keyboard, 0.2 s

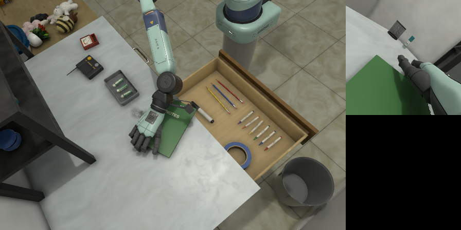R -187 816 286, -28 90 -33, -44 -43 -79, 0, tips 64 95 80, 23 81 105, 5 84 111, -13 79 106, -32 68 91. Camera 940, -11 89 44, 99 12 0

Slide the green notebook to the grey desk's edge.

> d7 w27 e7 middle -1 -1 0
